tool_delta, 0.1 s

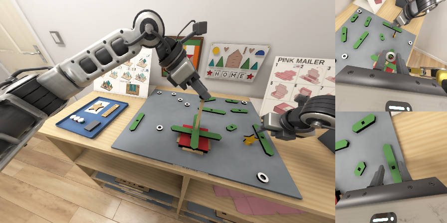R 391 342 292, 18 87 46, 93 0 -36, 39. L 108 165 291, 71 71 0, -1 0 -100, 27. Base. Head 1 39. Camera 400, 0 63 77, 100 0 0

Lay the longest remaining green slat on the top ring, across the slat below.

R499503503500500500500 L500500500500500500474 B500500500 E500500
